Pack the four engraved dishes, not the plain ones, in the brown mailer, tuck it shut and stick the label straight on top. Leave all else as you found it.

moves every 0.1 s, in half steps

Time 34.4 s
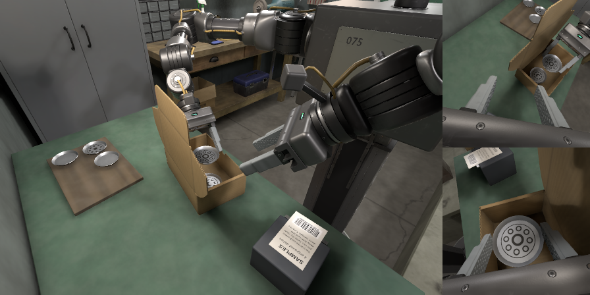C538 R491605372536567436413499450074e466543478 L512567329434570529541500591060e599536268

hold
R503500501500500500500
hold
hold
hold
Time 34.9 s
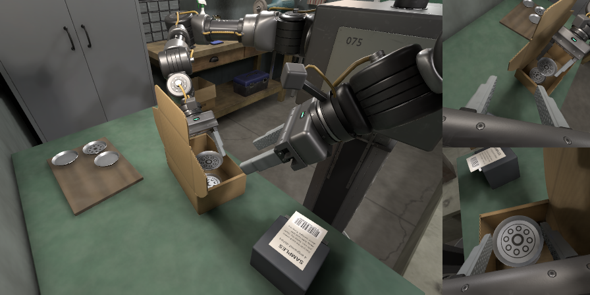C538 R492605369538567436414500448074e465544474 L512567329434569529541500591060e599535268

R499500498
R499500498
hold
hold
hold
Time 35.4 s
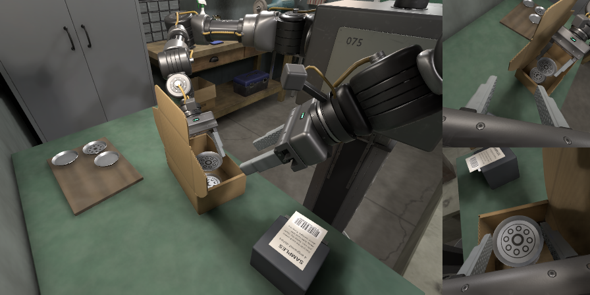C538 R492606369538567437414500448074e464544474 L512567329434569529541500591060e599536267

R498540501
R498578501
R498592501499500498500 L500500500
R498576501
R500548500
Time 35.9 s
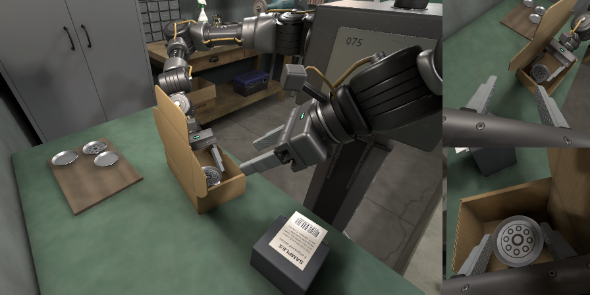C538 R491621369539567436414500448074e464551471 L512567329434570529541500591060e599536267

R501524502500500500516
R500506500
hold
R500500500
hold
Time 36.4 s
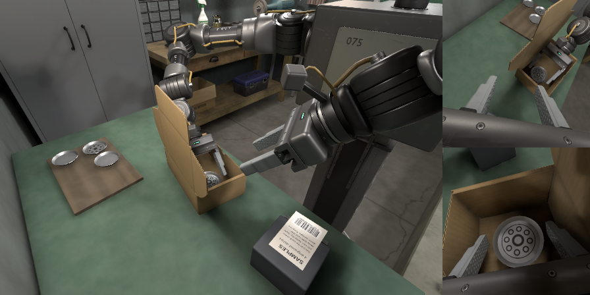C538 R491625369539567436414500448090e464552471 L512567329434569529541500591060e599536267

R500500500
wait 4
R501500502
hold
hold
hold
R500458500
R500420504500502500500e503460520
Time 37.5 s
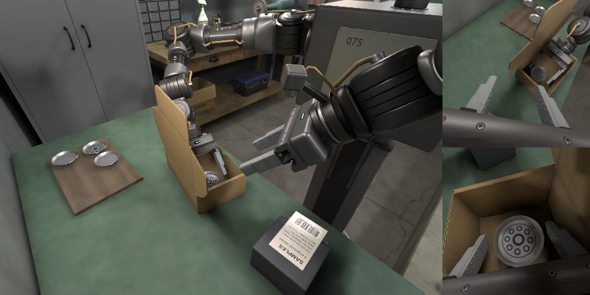C538 R491622369539567436414500448090e464551471 L512567328434569529541500591060e599536267

R491404529500506500500
R482420560500512500500
R468444586500518500500
R460462600500522500500
R455476604500526500500
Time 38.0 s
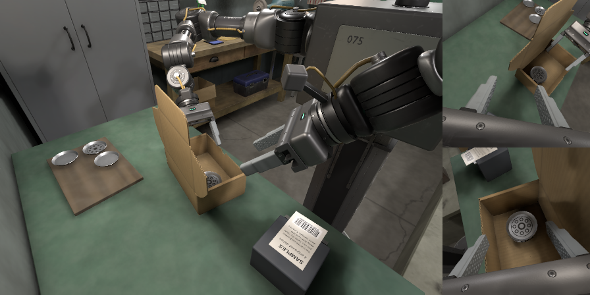C538 R486604384531567432409500459090e473542492 L512567329434569529541500591060e599535267

R451484605500532500500e583492610
R448488602500536500500e588498600
R443492600500538500500
R438496593500540500500
R436500585500540500500
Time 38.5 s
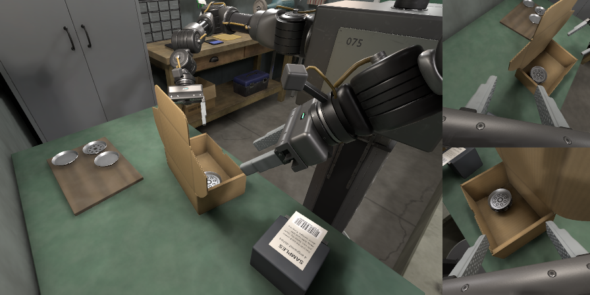C538 R472602410508567426401500489090e495540516 L512567329434569529541500591060e599536267

R432500576500540500500e562502541
R427502569500540500500
R421504559500540500500
R416506550502540499500
R411506535500542500500
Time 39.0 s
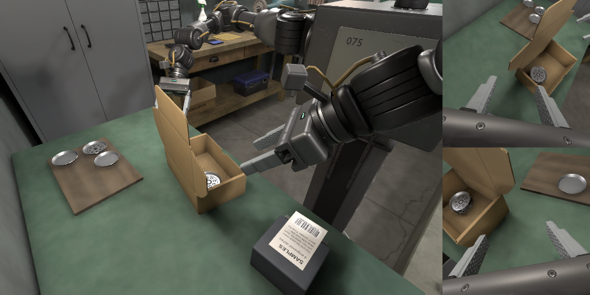C538 R453602427482567428403500524090e506540523 L512567329434569529541500591060e599536267

R410508522500542500500
R409508508500540500500
R410510499501540502500
R410512488501542502500
R413512483500542500500
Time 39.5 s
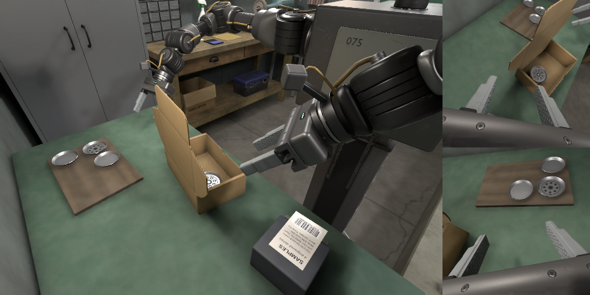C538 R430605430458567438418500557090e498541518 L512567329434569529541500591060e599536267

R414512474500542500500
R417512471503540501500
R417514466503540501500
R416514463500542500500
R417516460500542500500
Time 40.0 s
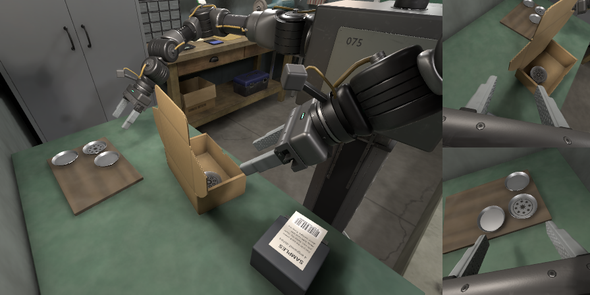C538 R408608423439567457443500582090e482542504 L512567329434569529541500591060e599536267

R418518458500542500500e429504407
R418518456501540502500e432500397
R420516457501538502500
R448510470503526501500
R482504485
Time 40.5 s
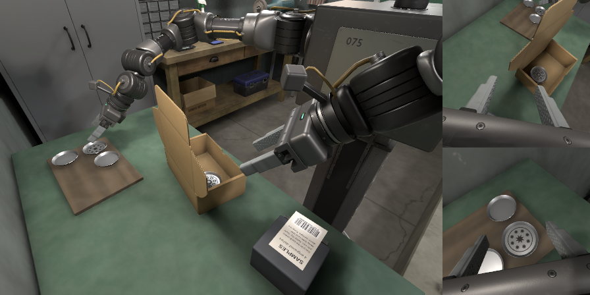C538 R389612413429567479471500596090e467543480 L512567328434569529541500591060e599536267

R500500500500502500500
hold
hold
R492536495
R485570493
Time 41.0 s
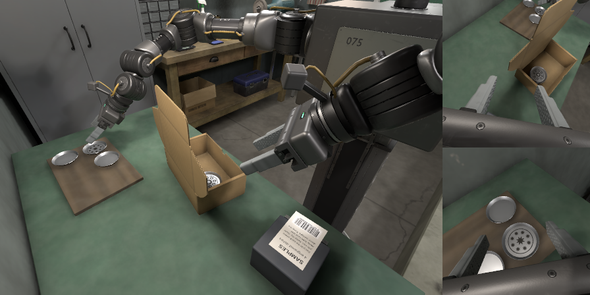C538 R388614413429567479472501596090e466543479 L512567329434569529541500591060e599536267

R483576495
R487554499
R494528500
R500512500
R502504499
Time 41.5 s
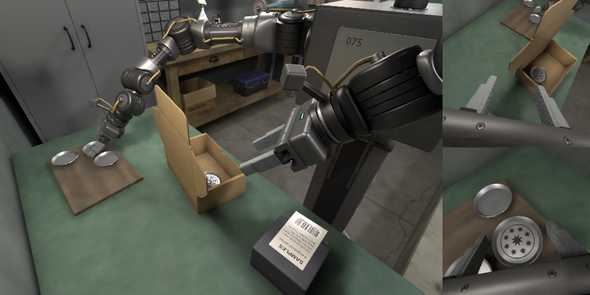C538 R386627412429567479472500596090e465548474 L512567329434569529541500591060e599536267

hold
hold
R500500500500500500481
hold
R500500500
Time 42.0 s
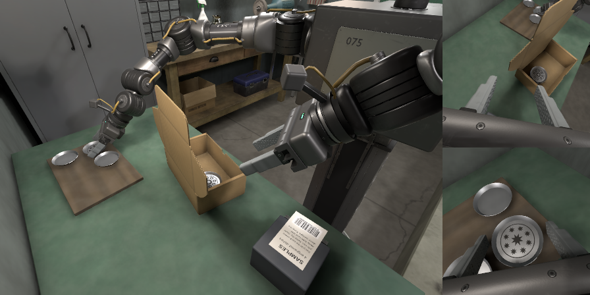C538 R386627412429567479472500596087e465549474 L512567329434569529541500591060e599536267

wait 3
R500500500500500500494
hold
hold
R500478500500498500500
R505454502500494500500
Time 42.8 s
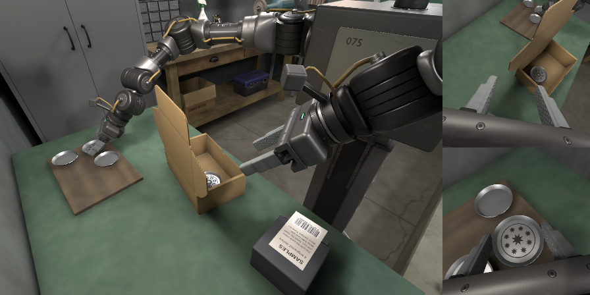C538 R385624412429567479471500596076e465548474 L512567328434570529541500591060e599536267

R524440508500482500500
R545442518500470500500
R560450525500462500500
R568458528500460500500
R574466526500458500500
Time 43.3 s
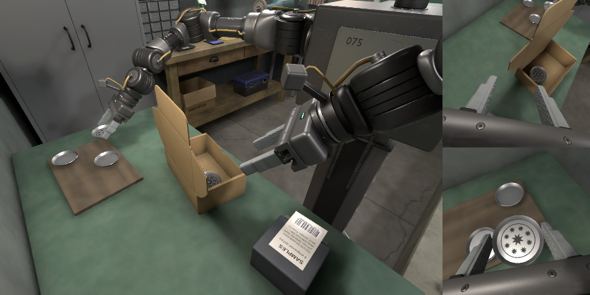C538 R398612417437567461447499585076e473543492 L512567329434569529541500591060e599536267

R575470526500458500500
R578472522499460498500
R583472523499460498500
R584474520498458501500
R586476520498458501500
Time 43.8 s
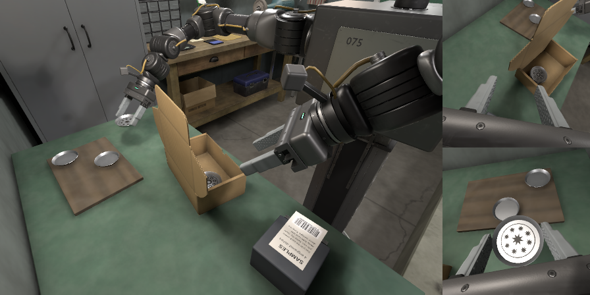C538 R418605423454567441421500561076e487541509 L512567329434569529541500591060e599536267

R589480516500460500500e553502545
R593482510499460498500e549506540
R598484505499460498500
R598486500499460498500
R601490491500458500500
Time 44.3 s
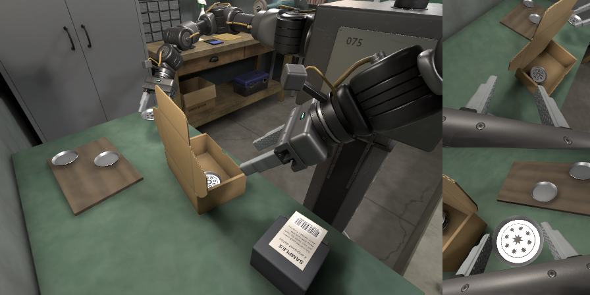C538 R442601425477567429405500531076e499542519 L512567329434569529541500591060e599536267

R601494480500458500500
R600498465500460500500
R598502453499460498500e485504495
R592506438499458498500
R585508428502460499500
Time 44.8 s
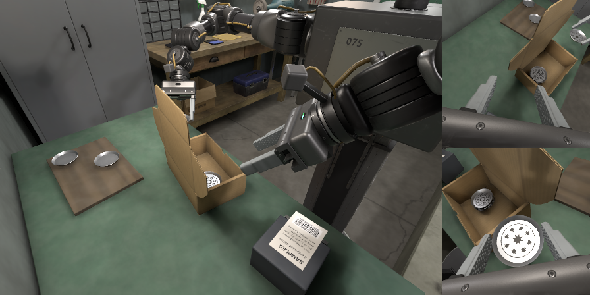C538 R466601414503567426400500496076e499541519 L512567329434569529541500591060e599536267

R578510416502460499500
R571510410500462500500
R565510404500464500500
R558508402500466500500
R553506400500468500500
